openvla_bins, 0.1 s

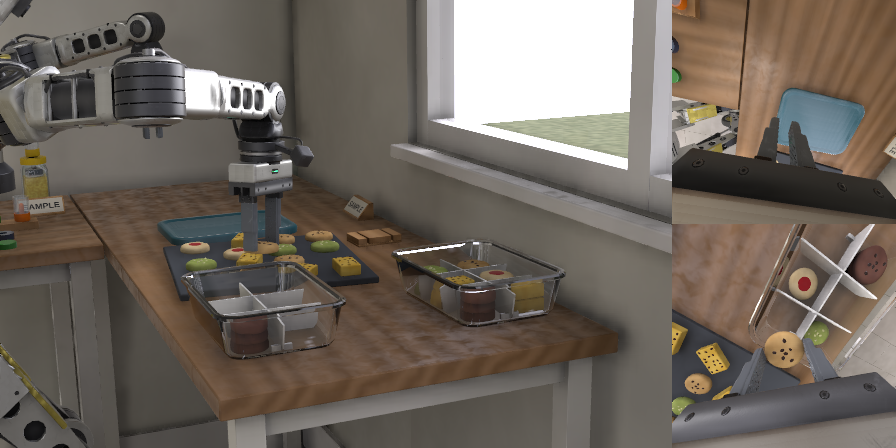R -113 25 1587, 0 99 13, -46 12 -88, 53. L -372 -186 2119, 3 97 23, 93 -11 35, 15. Base. Camera 1268, -3 -97 -22

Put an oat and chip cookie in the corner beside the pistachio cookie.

130 131 126 127 128 128 118 128 128 128 128 128 128 35 128 128 128
